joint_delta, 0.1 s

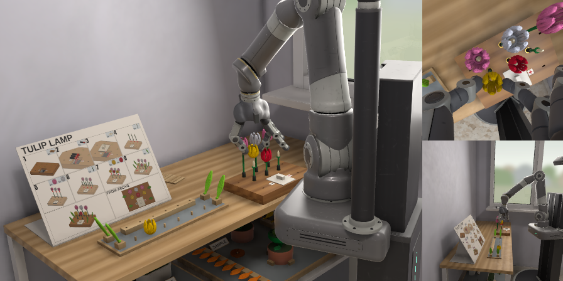R joints 53 2 20 128 -23 48 102, 393 -258 950, 6 -18 -98, -77 -63 6, 29, tips 0 -27 176, 30 106 172, 0 24 177, -30 102 174. Torso joints 676. Base. Camera -342 1381 1608, 45 -83 -33, -89 -46 -6

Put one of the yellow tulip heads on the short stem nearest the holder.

R499501500504499494505485t500508498i500502499m500489497r500506496 B500500500
